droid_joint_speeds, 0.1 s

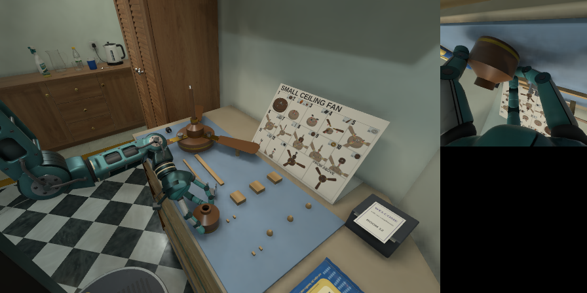R joints -8 2 86 -57 -95 -27, 462 -118 39, 54 -45 -71, 64 77 0, 58, tips 0 -89 150, 10 6 154, -10 6 154. Torso joints 804. Base. Camera 278 -506 566, 43 69 -58, 84 -54 -2

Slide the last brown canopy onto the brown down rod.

[0.00, 0.00, 0.00, 0.00, 0.00, 0.00, 0.72, 0.000, 0.053, 0.011, -0.024, -0.012, -0.022, 0.010, -0.010, -0.007, 0.000, 0.000, 0.000, 0.00]
